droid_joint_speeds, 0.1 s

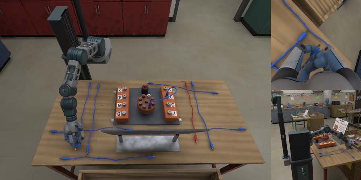R joints 73 30 63 66 -13 12 84, 33 -813 43, 8 -65 -76, -100 -4 -7, 9, tips 0 -14 159, -15 0 130, 0 14 157, 23 0 97. Torso joints 570. Base. Camera 392 -1142 990, 1 62 -78, 100 -1 0

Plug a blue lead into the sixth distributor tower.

[-0.43, 0.06, -0.53, 0.45, 0.40, 0.10, -0.29, 1.00, 0.000, 0.000, 0.000, 0.000, 0.000, 0.000, 0.000, 0.000, 0.000, 0.000, 0.000, 0.000, 0.000, 0.001, 0.000, 0.01]
